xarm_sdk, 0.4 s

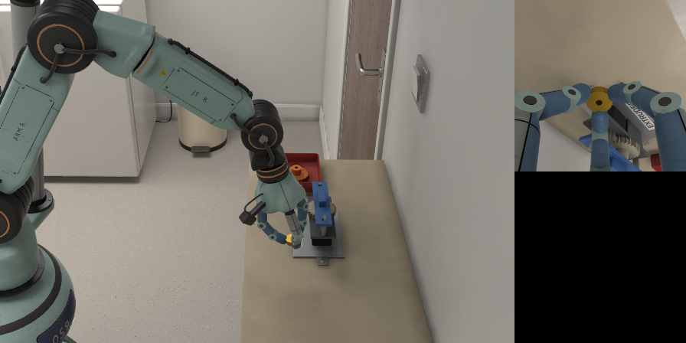R 486 143 90, 23 6 -97, -55 83 -8, 20, tips 0 -19 145, 15 9 145, -16 9 145. Base. Camera 657 -823 890, -20 81 -55, 97 24 0
arm.set_servo_cartesian([485.7, 143.4, 89.9, -175.1, 13.1, -145.6])
arm.set_gripper_position(120)
arm.move_thumb(0.0, -19.1, 145.2)
arm.move_index(14.8, 8.6, 144.8)
arm.move_middle(-15.7, 8.7, 145.1)
base.move(0.0, 0.0, 0.0)

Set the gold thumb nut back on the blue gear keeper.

arm.set_servo_cartesian([527.7, 202.8, 126.8, -170.2, 6.4, -102.6])
arm.set_gripper_position(31)
arm.move_thumb(0.0, -9.1, 141.0)
arm.move_index(2.2, 1.0, 138.0)
arm.move_middle(-2.1, 1.0, 138.2)
base.move(0.2, 0.1, 0.0)
